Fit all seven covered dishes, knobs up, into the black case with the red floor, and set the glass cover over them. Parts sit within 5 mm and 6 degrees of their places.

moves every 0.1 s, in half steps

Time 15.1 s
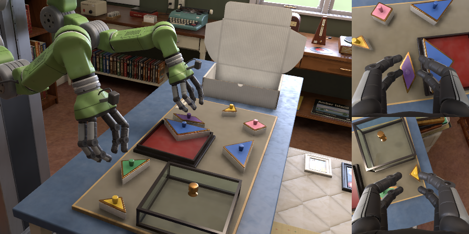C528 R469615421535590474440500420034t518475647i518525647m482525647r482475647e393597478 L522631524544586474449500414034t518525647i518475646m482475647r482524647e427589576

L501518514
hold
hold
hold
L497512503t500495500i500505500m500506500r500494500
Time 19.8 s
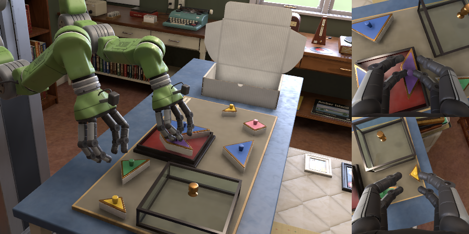C528 R469615421535590474440500420034t518475647i518525647m482525647r482475647e393597478 L510631471539586468438500422026t518521646i518479647m482487645r482513645e437585551

L497506503
L497508503
L497508503
L499508502
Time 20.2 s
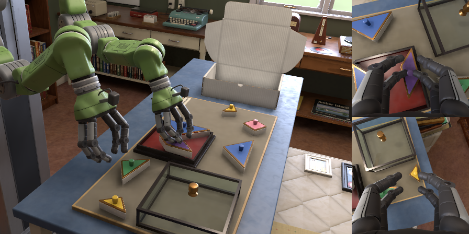C528 R469615421535590474440500420034t518475647i518525647m482525647r482475647e393597478 L510633471539586468438500422026t518521646i518479647m482487645r482513645e436586551

L500508503
L499508504
L499508504
L497508503
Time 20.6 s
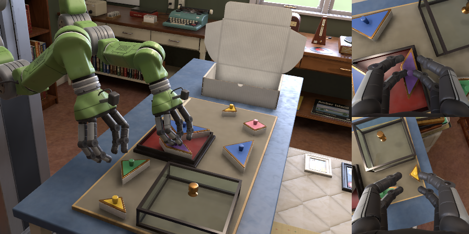C528 R469615421535590474440500420034t518475647i518525647m482525647r482475647e393597478 L510635471539586468438500422026t518521646i518479647m482487645r482513645e436587551

L499506502
hold
hold
L497498503
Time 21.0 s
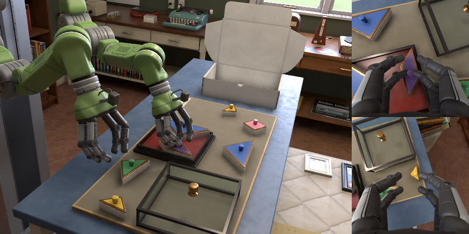C528 R469615421535590474440500420034t518475647i518525647m482525647r482475647e393597478 L510636471539586468438500422026t518521646i518479647m482487645r482513645e436587551

hold
Lm500512495r500488495
L499500502m500504498r500496498
Lm500499500r500501500
Lt500502500i500498500m500499500r500501500
